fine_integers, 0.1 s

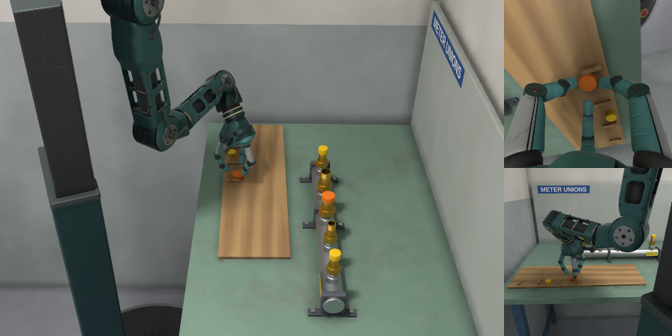R 340 100 871, 0 0 -100, -32 95 0, 42, tips 0 -29 153, 26 15 152, -25 15 153. Base. Camera -158 -1288 1960, 29 75 -60, 93 -36 0
33959,9980,87119,-5154,30986,21,4201,0,-2920,15261,2563,1480,15238,-2522,1456,15254,0,0,0

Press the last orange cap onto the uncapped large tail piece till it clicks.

33919,9889,86088,-5159,30990,22,4202,0,-2944,15259,2568,1494,15233,-2502,1514,15249,16,-1,-1
